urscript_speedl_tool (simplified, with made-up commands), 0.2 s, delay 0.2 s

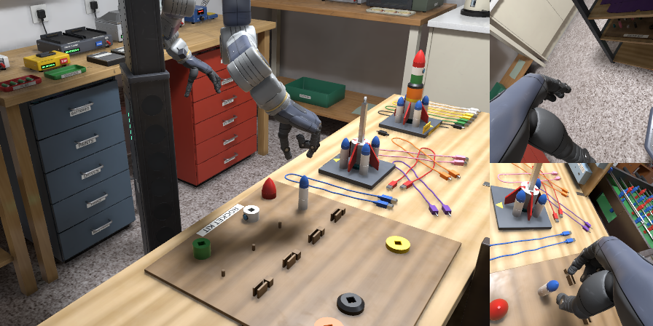R 116 476 985, 0 100 7, 99 -1 14, 19, tips 15 23 125, 15 70 125, 7 44 74, -10 40 66, -21 39 59. L -158 572 1697, 0 100 0, -93 0 -36, 96, tips 15 12 123, 21 -106 124, 4 -106 125, -13 -107 122, -28 -104 102. Base. Camera 1428, -1 45 89, 100 1 0

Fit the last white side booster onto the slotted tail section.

right: speedl(in_tool([0.000, 0.000, 0.000, 0.00, 0.00, 0.00]), a=5)
right: rq_move(206)
right: set_thumb([0.000, 0.000, 0.000])
right: set_index([0.000, 0.000, 0.000])
right: set_middle([0.000, 0.000, 0.000])
right: set_ring([0.000, 0.000, 0.000])
right: set_little([0.000, 0.000, 0.000])
left: speedl(in_tool([0.000, 0.000, 0.000, 0.00, 0.00, 0.00]), a=5)
left: rq_move(0)
left: set_thumb([0.000, 0.000, 0.000])
left: set_index([0.000, 0.000, 0.000])
left: set_middle([0.000, 0.000, 0.000])
left: set_ring([0.000, 0.000, 0.000])
left: set_little([0.000, 0.000, 0.000])
set_base([0.000, 0.000, 0.00])
